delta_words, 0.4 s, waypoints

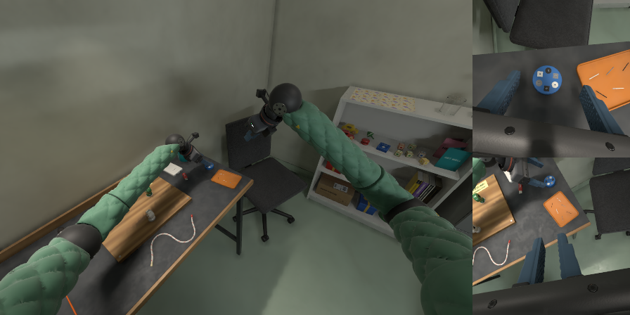R 51 380 599, -39 82 42, 78 5 62, 18. L -171 670 823, 53 77 36, 56 0 -83, 79. Camera 744, 0 62 78, 100 0 0

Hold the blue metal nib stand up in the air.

R near 1 tipaway 0 L right 2 down 10 away 2 close 9
